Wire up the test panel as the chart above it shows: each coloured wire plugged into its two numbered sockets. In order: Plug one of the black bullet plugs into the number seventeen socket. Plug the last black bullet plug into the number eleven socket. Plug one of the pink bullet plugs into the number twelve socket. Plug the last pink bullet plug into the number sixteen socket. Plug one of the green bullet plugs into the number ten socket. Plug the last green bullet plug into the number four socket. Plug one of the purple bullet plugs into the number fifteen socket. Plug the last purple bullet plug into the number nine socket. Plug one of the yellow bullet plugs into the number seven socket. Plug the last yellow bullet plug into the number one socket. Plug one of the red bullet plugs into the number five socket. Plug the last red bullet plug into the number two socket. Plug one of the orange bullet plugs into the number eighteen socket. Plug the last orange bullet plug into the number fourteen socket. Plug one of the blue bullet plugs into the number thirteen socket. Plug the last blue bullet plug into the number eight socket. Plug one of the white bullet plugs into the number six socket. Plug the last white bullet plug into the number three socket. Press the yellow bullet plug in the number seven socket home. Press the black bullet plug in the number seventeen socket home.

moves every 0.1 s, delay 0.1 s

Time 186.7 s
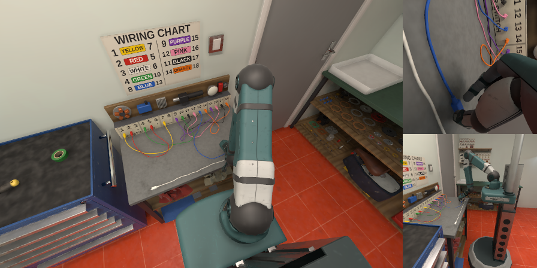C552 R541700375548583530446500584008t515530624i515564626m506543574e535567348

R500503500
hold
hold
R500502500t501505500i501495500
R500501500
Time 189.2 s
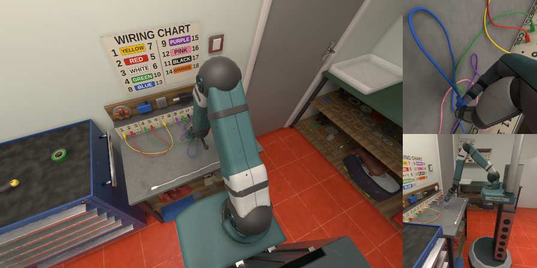C552 R491685394540570559410541513000t515536624i517557626m506545563e507553332

R440498521498475488500
R442500522499477489500
R448505523499481491500t507517493i497479491
R456511524499485493500
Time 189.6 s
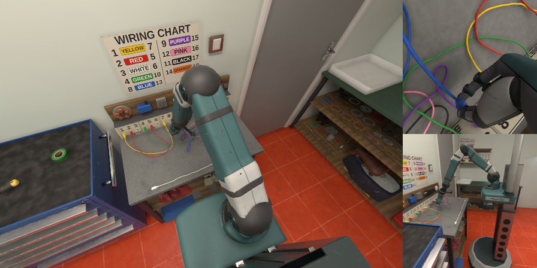C552 R467684404529565570420556481000t513538624i523557626m506545563e497558333

R470516522500491496500t509517494
R483517519t509518493i500480491
R493511510
R498504503t504516494i502484494
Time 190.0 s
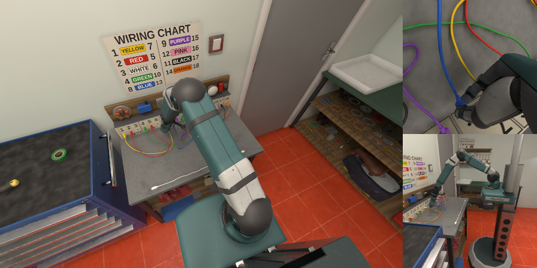C552 R453691415523564573428562469000t519536624i516557626m506545563e490571339

Rt500515495i502487495
Rt497510497i501492497m500501499
R499500501
R494502505502499501500
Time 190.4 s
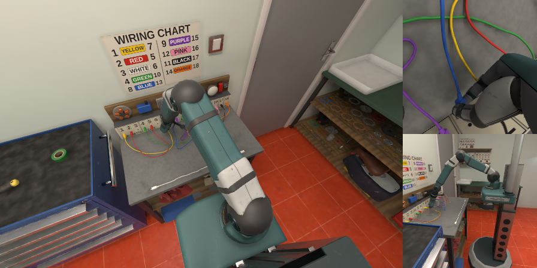C552 R453691415523564573427562469000t520536624i516558626m506545563e490571339

R489503509503498501500
R490502510t498509498i502489497
R494500509
R497499508501500501500t499511497i502487496
